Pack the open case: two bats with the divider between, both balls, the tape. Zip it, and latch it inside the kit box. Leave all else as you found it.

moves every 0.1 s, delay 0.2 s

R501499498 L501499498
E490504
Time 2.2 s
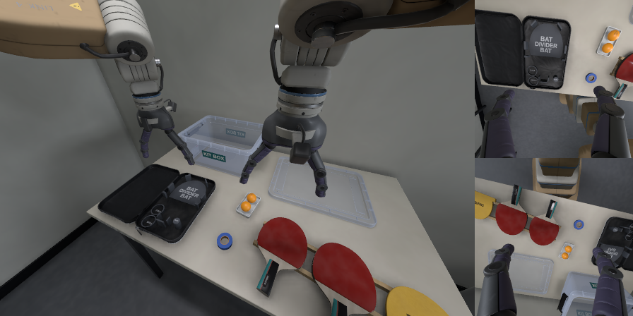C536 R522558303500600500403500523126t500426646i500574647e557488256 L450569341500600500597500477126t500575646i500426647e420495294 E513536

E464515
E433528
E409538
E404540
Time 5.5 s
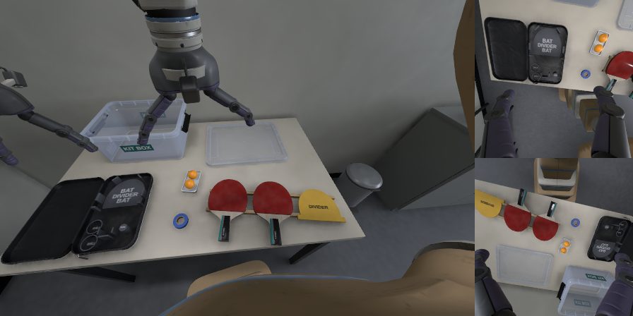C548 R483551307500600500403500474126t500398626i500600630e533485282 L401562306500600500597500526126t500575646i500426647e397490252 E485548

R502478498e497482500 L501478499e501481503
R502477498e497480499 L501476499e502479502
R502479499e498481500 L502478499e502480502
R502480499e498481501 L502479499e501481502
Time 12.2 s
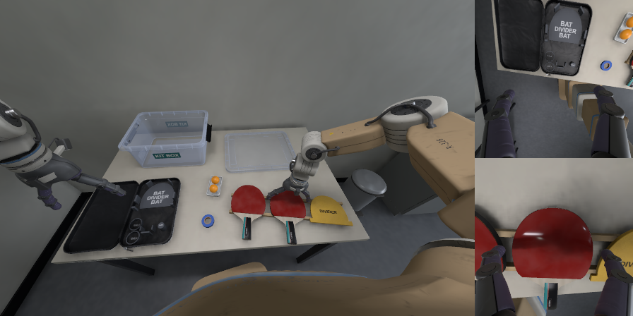C548 R556661329500600500600500492126t500414639i500584640e593552315 L405594296500600500597500526126t500575646i500426647e382505250 E485548

hold
hold
Rt500506504i500494504
Rt500512507i500488506
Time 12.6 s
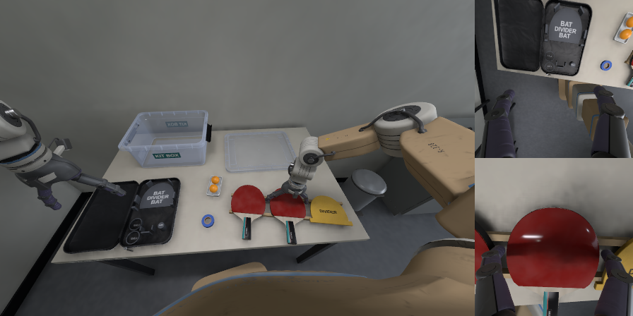C548 R556663329500600500600500492126t500414639i500584640e592554314 L405594296500600500597500526126t500575646i500426647e382505250 E485548

Rt500512506i500488506
Rt500506502i500489504
Rt500518506i500468508
Rt500533507i500445506
Rt500537508i500442505
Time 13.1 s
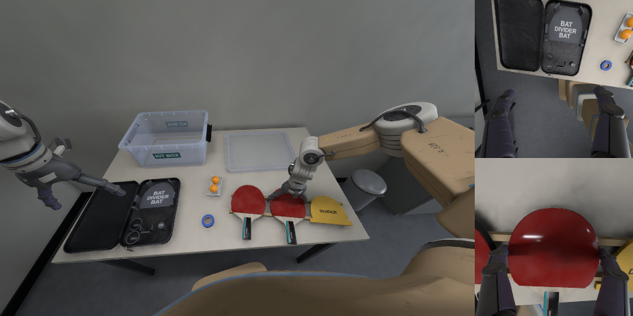C548 R556663329500600500600500492126t500422643i500577644e592554314 L405594296500600500597500526126t500575646i500426647e382505250 E485548

Rt500539508i500440505
Rt500540509i500441506
Rt500535508i500448507
Rt500530508i500456508
R500499499t500523507i500468508
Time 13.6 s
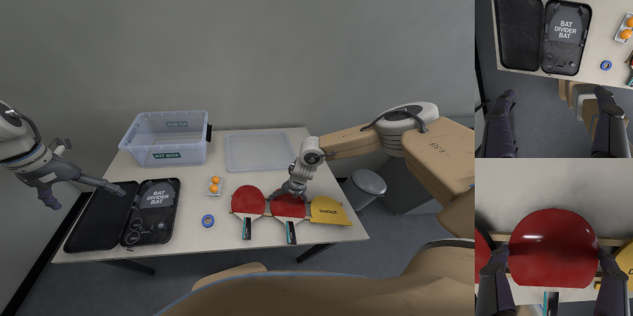C548 R556663329499600500600501492126t500421644i500577644e593554314 L405594296500600500597500526126t500575646i500426647e382505250 E485548

R500492499t500517506i500476508
R501483499t500528508i500460509
R501469499t500542508i500438505
R499458499t500543508i500436505
R497453500
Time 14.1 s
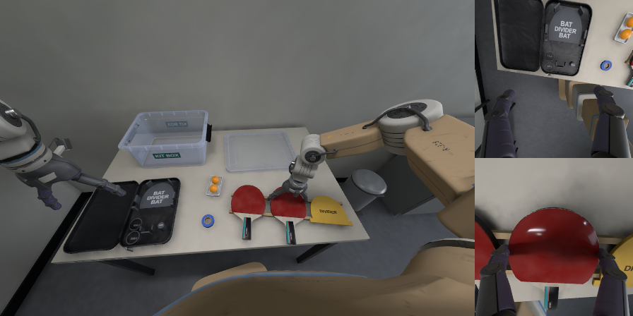C548 R557658329499600500600501492126t500422644i500578645e595549314 L405594296500600500597500526126t500575646i500426647e382505250 E485548

R493456502i500437505
R481465507498500500500t500541508i500438505
R469476512496500500500t500539508i500441506
R457488517495501500500t500538508i500443506e452493514
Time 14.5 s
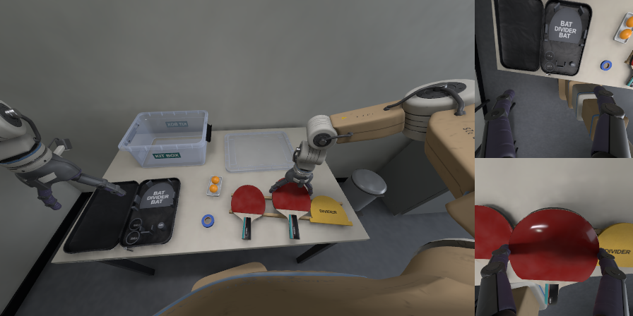C548 R554640330499600501600501492126t500422644i500577645e595539315 L405594296500600500597500526126t500575646i500426647e382505250 E485548

R449495520496501500500t500537507i500445506e442499514
R447498521496500500500t500536508
R451499519496500501500i500446507
R462503514
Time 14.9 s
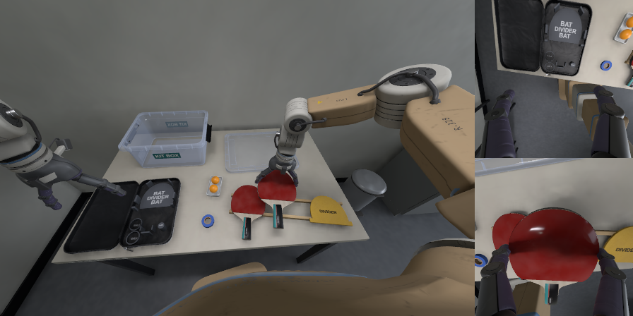C548 R535636338499600494600500491126t500422644i500577645e573538320 L405594296500600500597500526126t500575646i500426647e382505250 E485548

R476508508499500501500
R490506504
Rt500535508i500447507
hold
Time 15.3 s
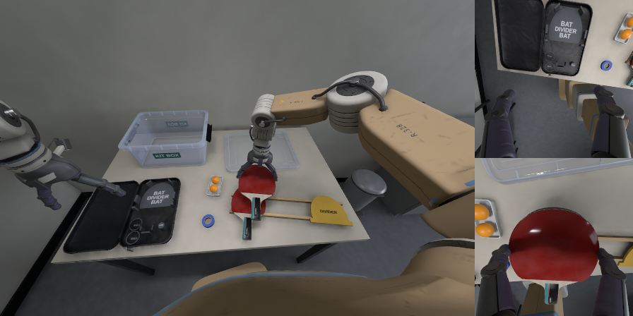C548 R521639343499599489600500491126t500422644i500577645e558542319 L406594296500600500597500526126t500575646i500426647e383505250 E485548

hold
hold
hold
R502499498
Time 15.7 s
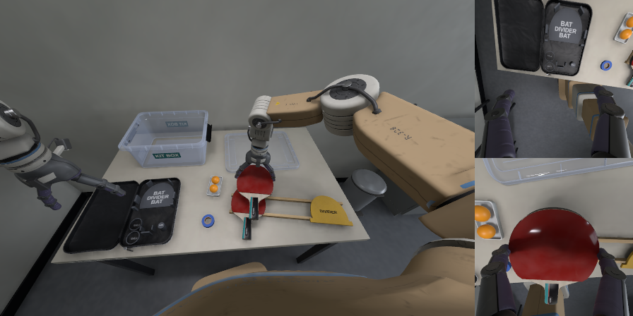C548 R520639344498599490600501491126t500422644i500577645e558542319 L405594296500600500597500526126t500575646i500426647e383505250 E485548

R503499498
hold
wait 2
B501503501
B503510503
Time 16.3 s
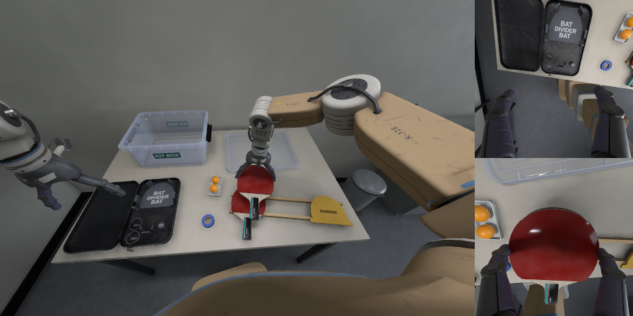C548 R521639344498599490600501491126t500422644i500577645e558542319 L405594296500600500597500526126t500575646i500426647e383505250 E485548

B506519506
B508530509
B511539512
B514547515
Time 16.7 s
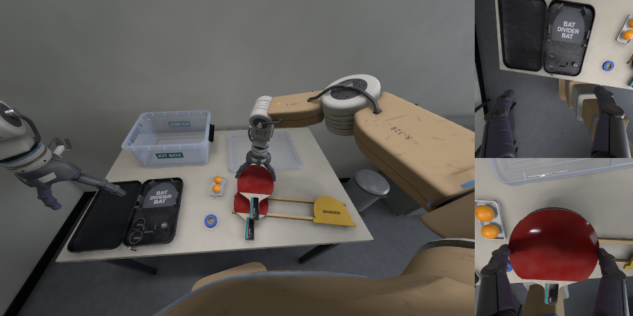C548 R520639344498599490600501491126t500422644i500577645e554542319 L405594296499600500597501526126t500575646i500426647e379505249 E485548

B516554517
B517559518
B518563519
B518564520
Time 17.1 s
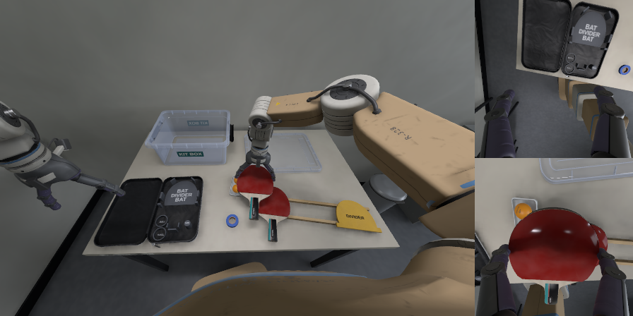C548 R520639344498599490600501491126t500422644i500577645e553542319 L405594296500600500597500526126t500575646i500426647e378505249 E485548

B518565521
B517562520
B516560518
B515554516
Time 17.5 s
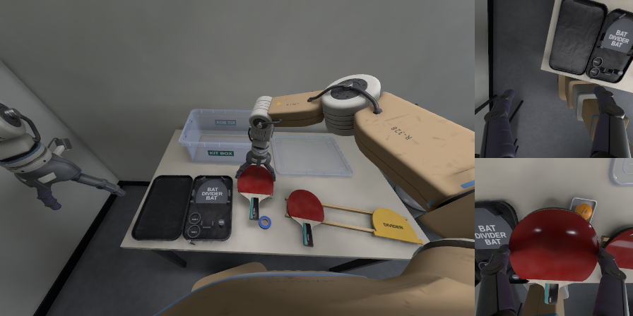C548 R521639344498599490600501491126t500422644i500577645e554542319 L406594296500600500597500526126t500575646i500426647e379505249 E485548

B514548515
B511538512
B508529509
B506520506
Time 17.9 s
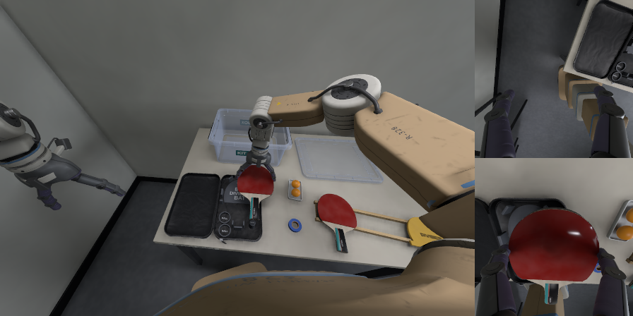C548 R521639344499599490600500491126t500422644i500577645e558542319 L406594296500600500597500526126t500575646i500426647e382505250 E485548

hold
hold
hold
hold
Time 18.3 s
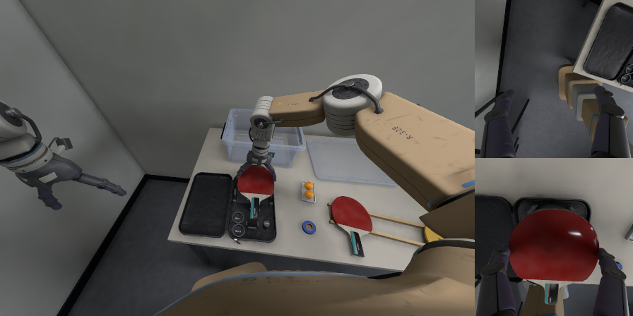C548 R522639344499599490600501491126t500422644i500577645e560542319 L406594296500600500597500526126t500575646i500426647e384504250 E485548

hold
R496515499499500500500 L499499499
R495531500497499500500
R495534499497499500500
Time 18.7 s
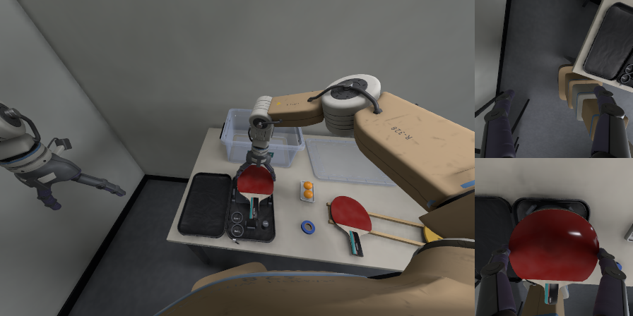C548 R520642344498599489600501491126t500422644i500577645e556545319 L406594296500600500597500526126t500575646i500426647e383505250 E485548

R497529499
R499524499500500500500
R501519498
R502517498
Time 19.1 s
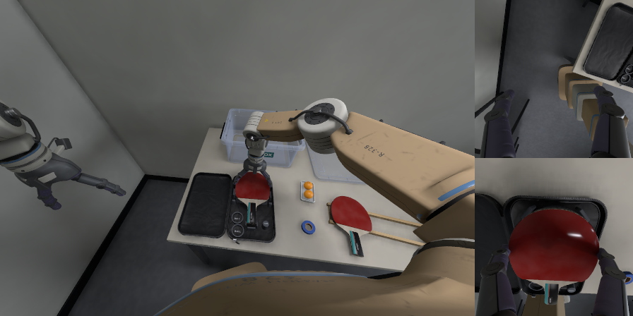C548 R519655344499599486600500491126t500422644i500577645e546556314 L406594296500600500597500526126t500575646i500426647e383505250 E485548

R502515498
R501513498
R502509498500500500500
R502504498
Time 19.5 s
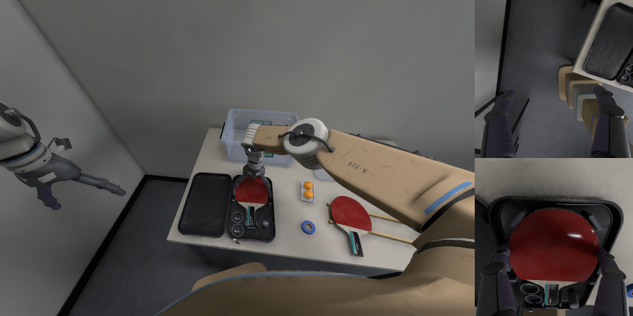C548 R518663344499599486600500491126t500422644i500577645e541564309 L406594296500600500597500526126t500575646i500426647e383505250 E485548

Rt500526507i500460508
Rt500508503i500487505
Rt500499500i500501500
Rt500497498i500503498
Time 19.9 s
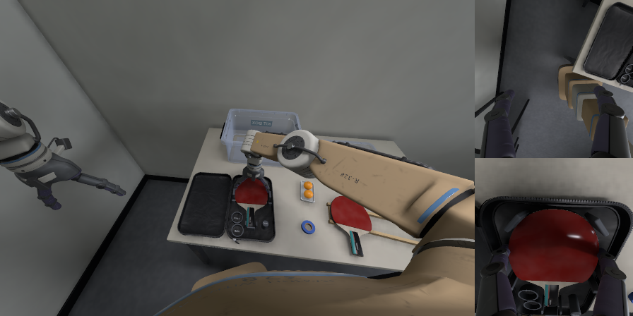C548 R518665345498599486600501492126t500422644i500577645e540566308 L406594296500600500597500526126t500575646i500426647e383505250 E485548

Rt500496497i500504497
Rt500495496i500505496
Rt500497498i500504497
R502498497t500499500i500501500
